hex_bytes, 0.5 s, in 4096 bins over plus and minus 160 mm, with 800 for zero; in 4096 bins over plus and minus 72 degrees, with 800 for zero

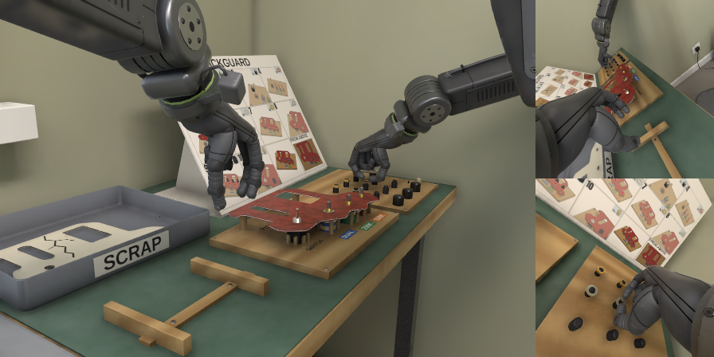R 199 259 930, -5 100 5, -68 -7 73, 5, tips 15 26 91, 15 49 92, 6 36 57, -8 34 51, -18 33 46. L -38 164 532, 0 100 0, -52 0 -85, 40, tips 13 -13 104, 20 -66 105, 6 -65 105, -8 -34 56, -18 -33 50. Base. Camera 273, 0 26 96, 100 -1 0

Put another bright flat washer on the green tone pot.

8D87AD6398018047BFFFF8008008008008008008008008008008008007FE80E7F980080080080080080082F800800800800800800800800800800800800800800800800800800
